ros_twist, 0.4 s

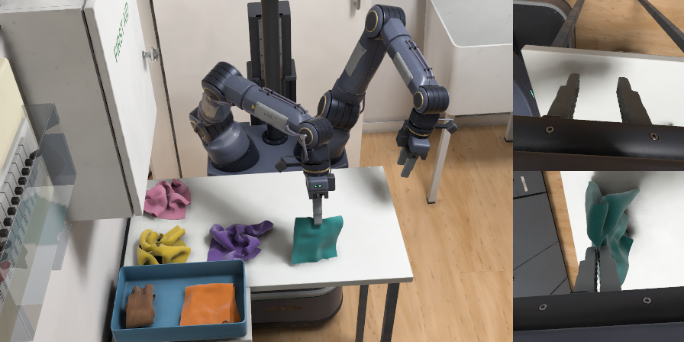R 575 81 994, 40 0 -92, -92 1 -40, 3. L 395 335 989, 0 -21 -98, 100 -1 1, 42. Base. Camera 1709 -53 2169, -75 -1 -66, 3 100 -5

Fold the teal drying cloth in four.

right_twist: {linear: {x: -0.061, y: 0.046, z: -0.038}, angular: {x: 0.00, y: 0.01, z: 0.00}}
right_gripper: {position: 0.001}
left_twist: {linear: {x: 0.000, y: 0.000, z: 0.000}, angular: {x: 0.00, y: 0.00, z: 0.00}}
left_gripper: {position: 0.042}
cmd_vel: {linear: {x: 0.000, y: 0.000}, angular: {z: 0.000}}
